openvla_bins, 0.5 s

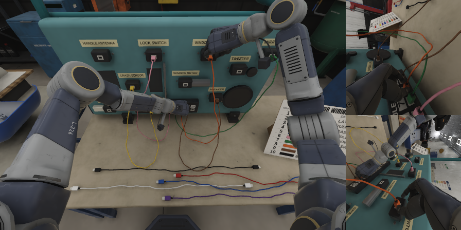R 151 -228 535, -1 -6 100, -100 6 -1, 11, tips 15 28 124, 15 66 126, 6 43 74, -10 40 66, -21 39 59. L 45 -18 791, 3 1 100, -99 -11 3, 2, tips 17 -36 124, 16 -61 126, 7 -45 63, -10 -43 56, -22 -42 51. Base. Head 0 48. Camera 710, 0 -67 -74

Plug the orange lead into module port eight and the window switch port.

128 128 128 128 128 128 30 128 128 128 128 128 128 128 128 128 128 128 128 128 128 128 130 131 124 128 128 128 0 128 128 128 128 128 128 128 128 128 128 128 128 128 128 128 128 128 128 128 128
